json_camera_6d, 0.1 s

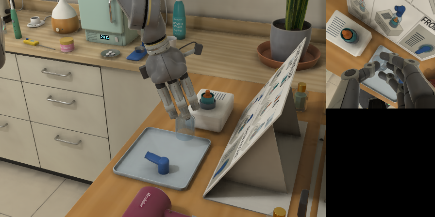R 54 -2 1116, 36 81 46, 12 45 -89, 15, tips 0 -13 173, 30 6 173, 0 25 179, -30 5 173. Camera 690, -3 -86 -51
{"arm": {"position": [0.054, -0.002, 1.116], "rotation": [0.925, -0.374, -0.063, 0.121, 0.448, -0.886], "gripper": 0.015, "thumb": [0.000, -0.013, 0.173], "index": [0.030, 0.006, 0.173], "middle": [0.000, 0.025, 0.179], "ring": [-0.030, 0.005, 0.173]}}

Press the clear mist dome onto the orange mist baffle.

{"arm": {"position": [0.067, -0.049, 1.114], "rotation": [0.926, -0.373, -0.061, 0.122, 0.447, -0.886], "gripper": 0.000, "thumb": [0.000, -0.004, 0.169], "index": [0.030, 0.008, 0.175], "middle": [0.000, 0.005, 0.174], "ring": [-0.030, 0.008, 0.175]}}
